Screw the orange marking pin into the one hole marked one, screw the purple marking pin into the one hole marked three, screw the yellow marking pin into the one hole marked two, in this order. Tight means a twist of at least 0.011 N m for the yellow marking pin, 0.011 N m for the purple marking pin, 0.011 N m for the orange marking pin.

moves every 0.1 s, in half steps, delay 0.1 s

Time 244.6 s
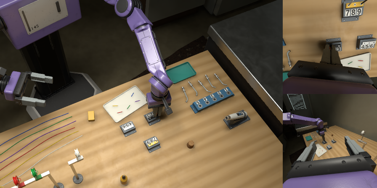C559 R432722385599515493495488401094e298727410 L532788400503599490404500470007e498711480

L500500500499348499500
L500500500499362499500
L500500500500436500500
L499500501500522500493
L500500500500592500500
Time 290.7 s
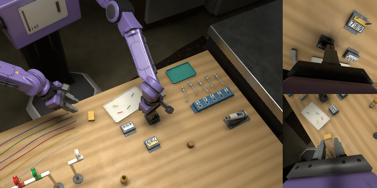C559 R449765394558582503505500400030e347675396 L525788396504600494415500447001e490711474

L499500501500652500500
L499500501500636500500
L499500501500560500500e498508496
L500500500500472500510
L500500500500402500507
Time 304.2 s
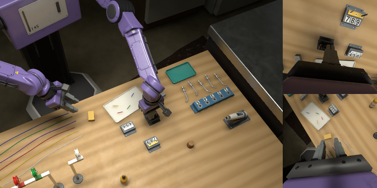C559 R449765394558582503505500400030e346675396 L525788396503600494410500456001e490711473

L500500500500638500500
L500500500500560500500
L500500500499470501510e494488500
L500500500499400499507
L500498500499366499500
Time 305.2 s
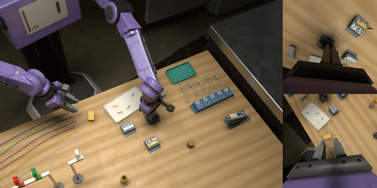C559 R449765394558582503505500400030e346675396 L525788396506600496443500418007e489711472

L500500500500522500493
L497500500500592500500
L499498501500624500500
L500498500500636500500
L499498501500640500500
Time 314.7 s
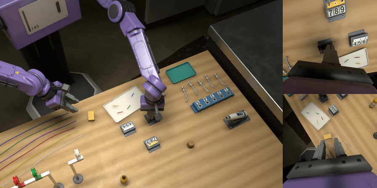C559 R449765394558582503505500400030e347675396 L525788396500600493400500504002e492713474

L500500500499524499500
hold
hold
hold
L500500500500458500510
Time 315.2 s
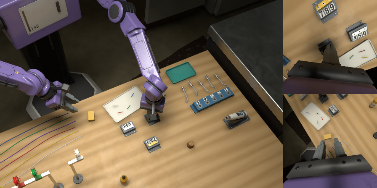C559 R449765394558582503505500400030e347675396 L525788396499600493402501520002e492713474

L500500500500414500507e493484496
L500500500500380500500
L500498500500366500500
L500498500499362501500
L500498500500360500500
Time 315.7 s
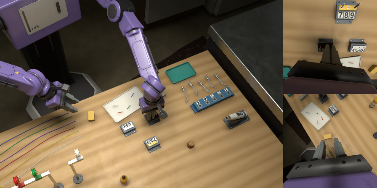C559 R449765394558582503505500400030e346675396 L525788396503600494409500460007e491711474

L500500500500358500500
L501500501500372500500
L500500500499448499500
L499500501500534500493
L499500501500602500500
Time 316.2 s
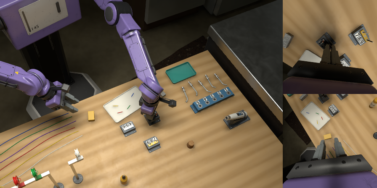C559 R449765393558582503505500400030e346675396 L525788396506600497460500409007e488713472

L500500500500634500500e510488509
L500500500500648500500
L500500500500650500500
L499500501500652500500
L499500501500636500500
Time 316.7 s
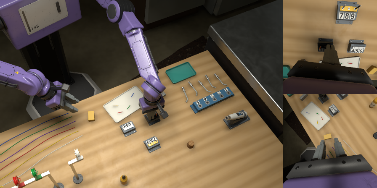C559 R449765394558582503505500400030e346675396 L525788396502600493403500475002e490711474

L499500501500560500500
L500500500500470500510
L500500500500400500507
L500500500500366500500
L500498500500354500500
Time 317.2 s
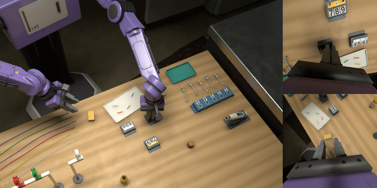C559 R449765394558582503505500400030e346675396 L525788396501600493401500484007e491713474

L500500500500350500500
L500500500500348500500
L501500501499364499500
L500500500499440499500e488498492
L499500501500530500493
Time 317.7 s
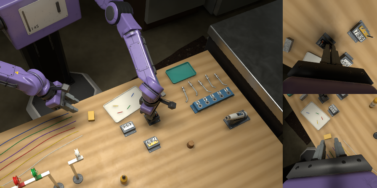C559 R449765394558582503505500400030e346675396 L525788396506600497458500409007e489712472

L499498501500600500500
L500498500500634500500
L500498500500646500500
L500498500500650500500
L500498500500652500500
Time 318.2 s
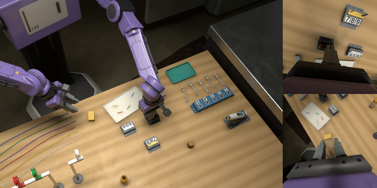C559 R449765394558582503505500400030e346675396 L525788396503600494410500456002e490711474

L500498500500636500500
L500498500499560499500
L500498500499470499510e499488499
L500498500499400499507
L500498500500366500500
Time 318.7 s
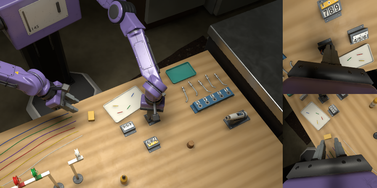C559 R449765394558582503505500400030e346675396 L525788396501600493400500494007e491712474

L500500500500354500500
L500500500500350500500
L500500500500348500500
L499500501499364499500
L499500501499440499500
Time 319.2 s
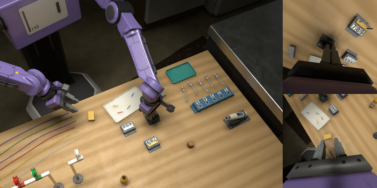C559 R449765394558582503505500400030e346675396 L525788396506600496443500418007e489712473

L500500500500530500493
L501500501500600500500e509486505
L500500500500634500500
L500500500500646500500
L500500500500650500500
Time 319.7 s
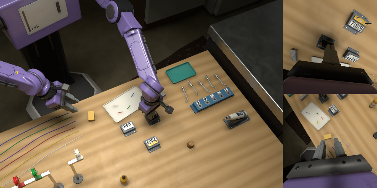C559 R449765394558582503505500400030e346675396 L525788396504600494421500439001e489711473

L500500500500652500500
L500500500500636500500
L500500500500560500500
L500498500500470500510
L500498500499400499507
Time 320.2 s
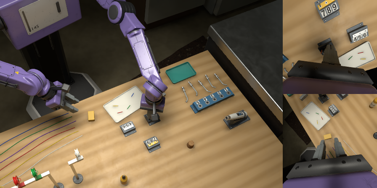C559 R449765394558582503505500400030e346675396 L525788396499600494400500509007e491713474

L500500500499366499500
L500500500499354499500
L500500500500350500500
L500498500500348500500e474506484
L500500500500364500500
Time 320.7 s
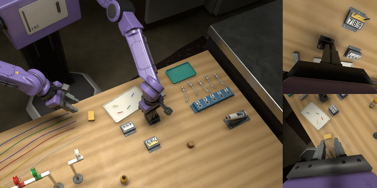C559 R449765394558582503505500400030e346675396 L525788396505600495428500431007e490711474

L500500500500440500500
L500500500500530500493
L500500500500600500500
L500500500500634500500
L500500500500646500500
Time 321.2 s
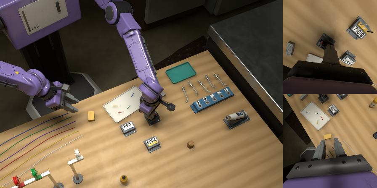C559 R449765394558582503505500400030e347675396 L525788396505600496435500424002e489712472

L500500500500650500500
L500500500500652500500
L500498500499636501500
L500498500499560501500
L500498500499470501510
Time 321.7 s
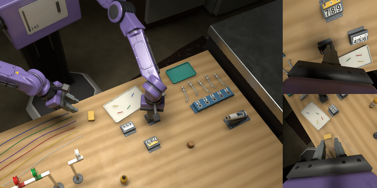C559 R449765394558582503505500400030e347675396 L525788396499600493401500512002e491713474

L500498500499400499507e496478496
L500500500499366499500
L500500500500354500500
L501500501500350500500
L500498500500348500500
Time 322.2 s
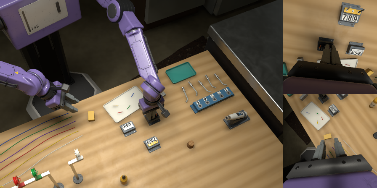C559 R449765394558582503505500400030e346675396 L525788396503600494415500447007e491711474

L501500501500362500500
L499500501500436500500
L500500500500524500493
L499500501500592500500
L500500500500624500500
